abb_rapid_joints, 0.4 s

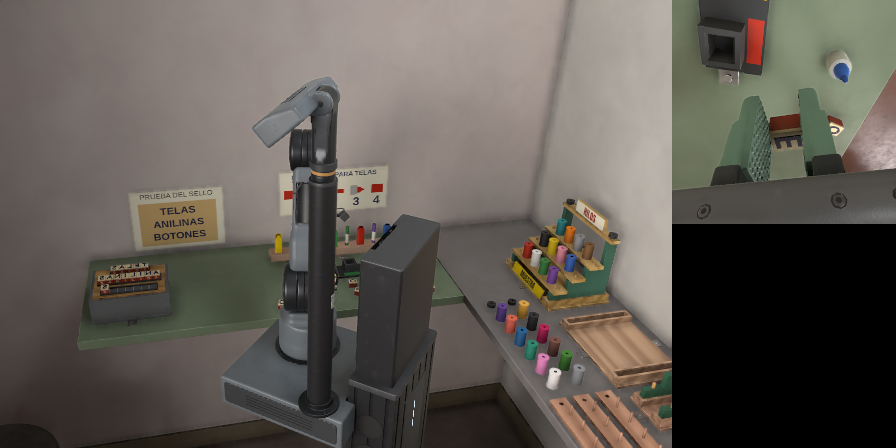R joints 63 15 122 0 43 57, 231 -330 125, 0 0 -100, -87 49 0, 23. Torso joints 526. Base. Camera -564 1139 1095, 39 -79 -47, -89 -45 3
MoveAbsJ [62.6,15.1,121.8,-0.1,43.4,56.6], vmax, fine, tool0;
g_MoveTo 23.1;
Set_torso [526.4];
Set_base [0.0,0.0,0.0];

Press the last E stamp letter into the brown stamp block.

MoveAbsJ [43.6,12.6,125.4,0.6,42.3,79.7], vmax, fine, tool0;
g_MoveTo 0.1;
